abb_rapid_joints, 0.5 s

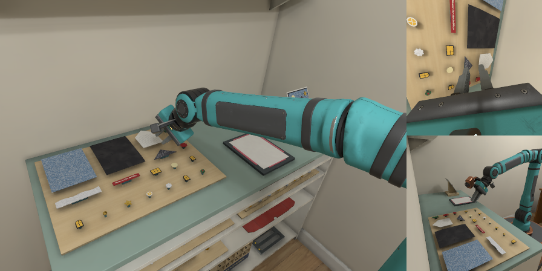R joints 16 -7 114 4 34 74, 693 -176 944, 62 -14 -77, 78 0 62, 22. Camera 247 365 1417, 40 -73 -55, -85 -52 8
MoveAbsJ [16.2,-6.7,113.7,3.6,33.6,74.3], vmax, fine, tool0;
g_MoveTo 21.8;

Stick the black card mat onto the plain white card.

MoveAbsJ [6.3,1.7,115.2,-29.3,22.2,127.4], vmax, fine, tool0;
